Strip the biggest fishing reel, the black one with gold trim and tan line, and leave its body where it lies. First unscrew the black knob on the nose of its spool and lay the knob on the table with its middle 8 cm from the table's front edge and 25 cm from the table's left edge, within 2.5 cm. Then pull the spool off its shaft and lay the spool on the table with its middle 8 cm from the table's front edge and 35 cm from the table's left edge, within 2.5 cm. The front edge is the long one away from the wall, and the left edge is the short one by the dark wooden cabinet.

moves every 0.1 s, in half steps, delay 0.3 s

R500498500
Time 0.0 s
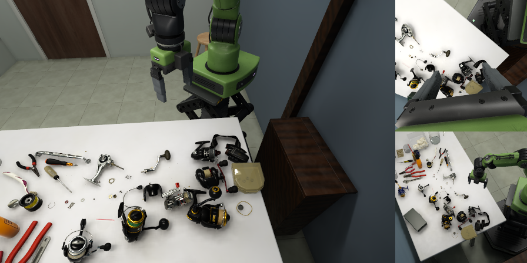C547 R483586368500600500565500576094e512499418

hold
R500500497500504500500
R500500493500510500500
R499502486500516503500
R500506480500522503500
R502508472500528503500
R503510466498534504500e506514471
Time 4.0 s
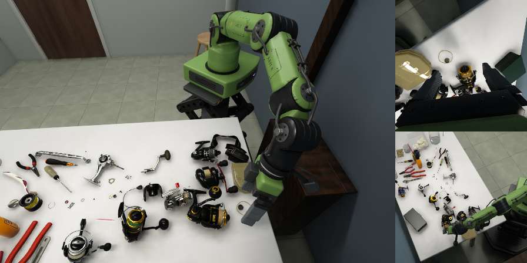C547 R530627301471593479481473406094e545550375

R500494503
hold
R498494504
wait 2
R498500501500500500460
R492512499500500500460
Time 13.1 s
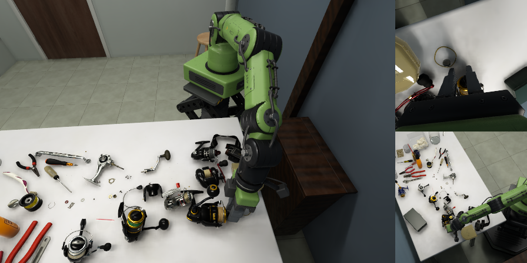C547 R523644301481595477498476403025e537557372

R494482519
R490494524
R493506517
R496508505
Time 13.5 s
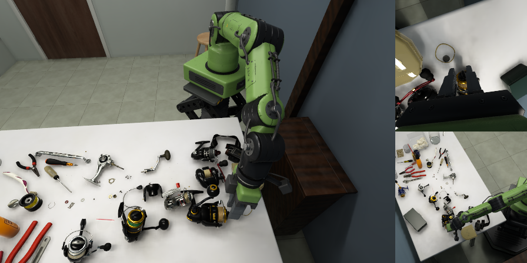C547 R522638302481595477498476403025e538551373

R498506497
R499504491
R499506486
R498508484
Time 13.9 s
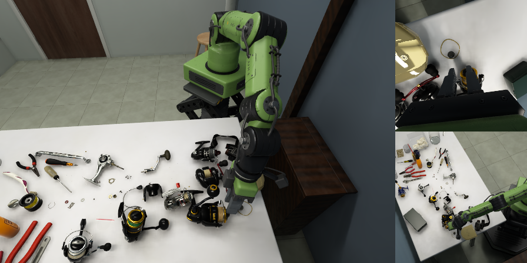C547 R521639304481595476499476403025e538550374

R497508490
R500504497
R504494502
R508486504
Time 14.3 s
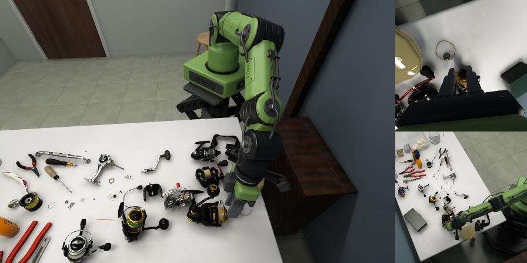C547 R521639301481595476499476403025e537554373

R507486503
hold
hold
hold
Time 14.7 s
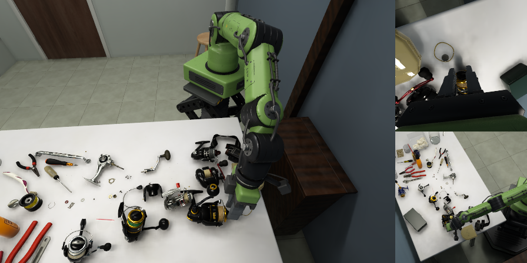C547 R522638301481595477498476403025e537553373

R503498510500494500500
R503502518498492501500
R501508512497494500500
R500514500
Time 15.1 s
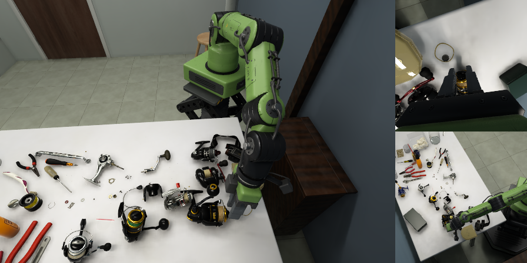C547 R523638301481595477500476403025e537552373

R499516496
R499516498
R498516504
R499514506
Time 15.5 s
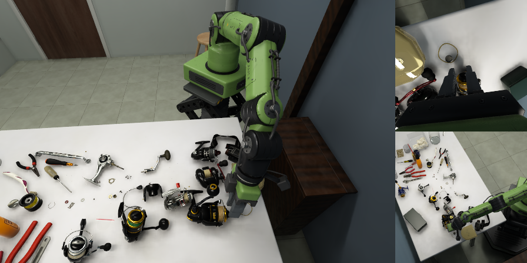C547 R523641302482595475502475403025e538552373

hold
R500498503
R498484501
R500472500
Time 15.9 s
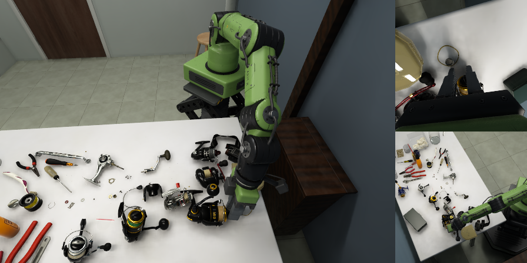C547 R523644302482595475502475403025e538555373

R500466503500500500500
R498470511
R491482519
R489494523
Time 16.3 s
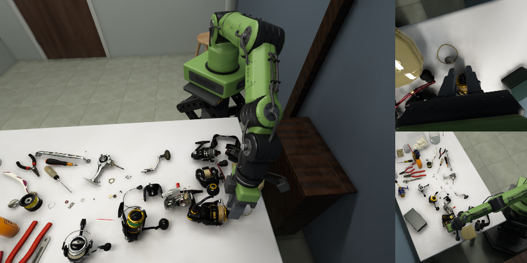C547 R523640302482595475502475403025e538552373

R492504516
R497508507
R498506497
R499504491
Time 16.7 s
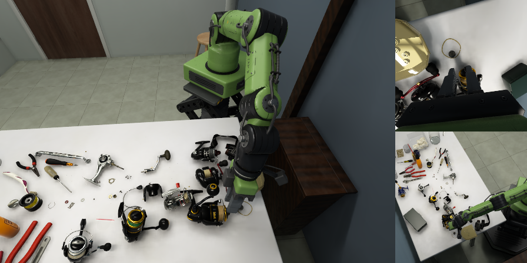C547 R521638305482595475502475403025e538548374

R498506484
R498506484
R499508491
R500504497
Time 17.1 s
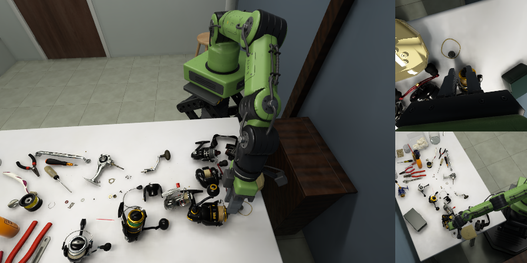C547 R521639303482595475503475403025e538550374

R505496504
R508488504
R508488504
hold
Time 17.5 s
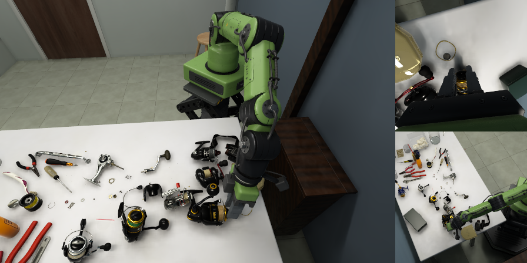C547 R522639302482595475502475403025e537552373

hold
hold
R501498509500498500500
R501500514500496500500
R501506509500496500500
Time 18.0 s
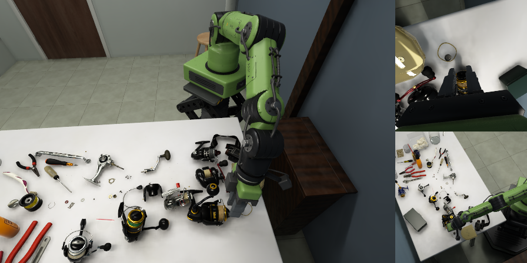C547 R523638302482595475502475403025e538551373

R499514498
R499518496
R499516498
R498514504
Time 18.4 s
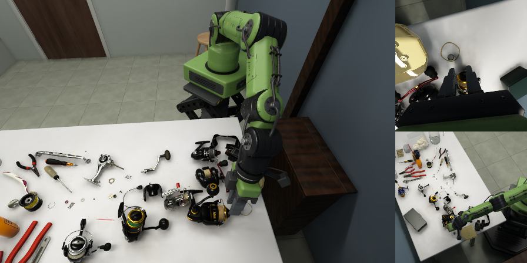C547 R523640303483595475504476403025e538551373

R498512504
R498506504
R500500503
R498486501
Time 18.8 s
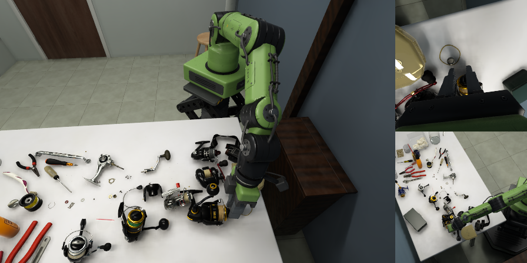C547 R523643303483595475505476403025e538553373

R500472500
R500466503
R500470510e509480506
R491482519
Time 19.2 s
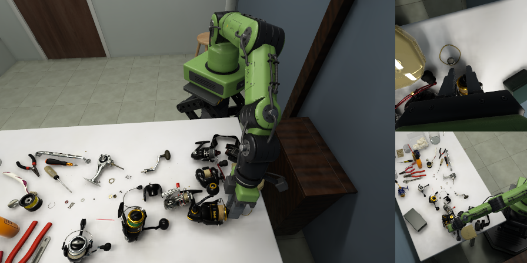C547 R523643303483595475504476403025e538553373

R488494524
R488504518
R496508505
R498506494
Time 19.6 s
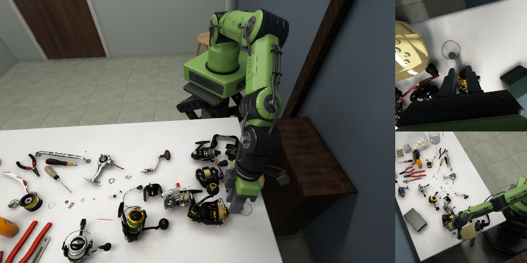C547 R522638305483595475504476403025e539549374

R499504491
R499506486
R499506486
R499508488
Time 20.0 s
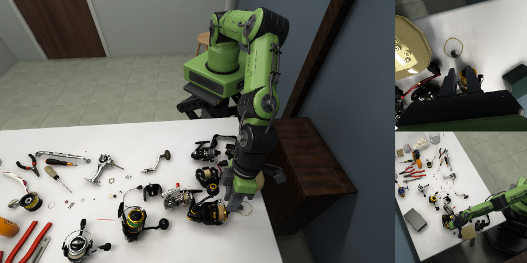C547 R521639305482595475505475403025e539548374

R500504497
R505496504
R509488506
R510488503
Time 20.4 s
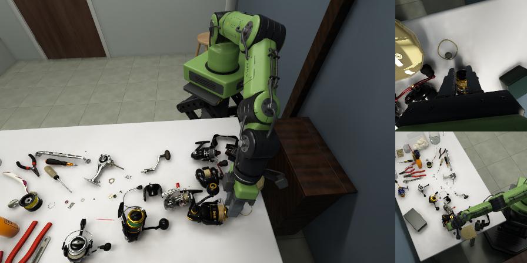C547 R521640302482595475505475403025e537551373

hold
hold
hold
R500498510500498500500
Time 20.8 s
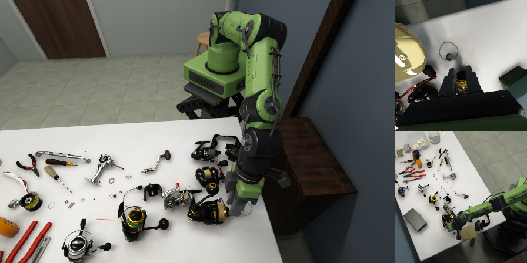C547 R523638303483595475504476403025e538550374

R502500516500496500500
R501508509500496500500
R497514500
R498518497
R499516498
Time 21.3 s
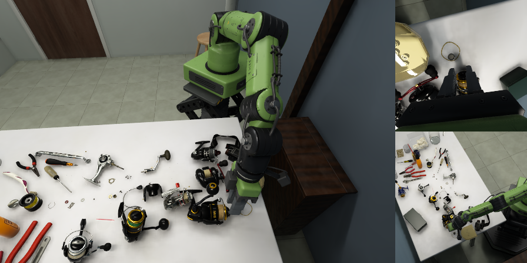C547 R523639304483595475506476403025e539549374

R500516503
R498512504
R500506503
R500498503500500500506
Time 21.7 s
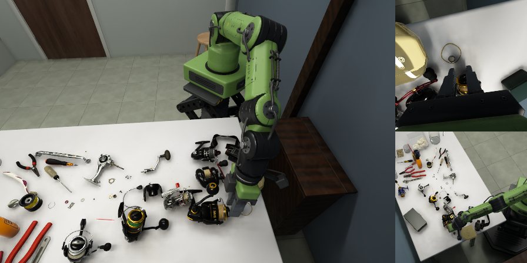C547 R523643304483595475507476403025e538553373

R500480507
R504460509499504498500
R507448503492520499500
R506452495486534498500
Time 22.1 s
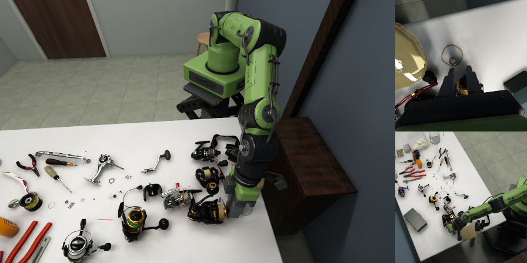C547 R523644304483595475507476403025e538553373

R504470495489526498500
R500486497
hold
hold
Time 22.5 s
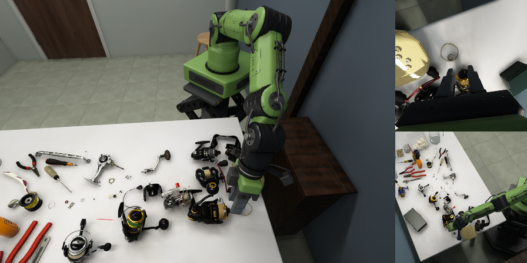C547 R524636304481594473494471404031e541546375

hold
hold
R497502492494522499500
R493506483490546497500
R492512481489556498500
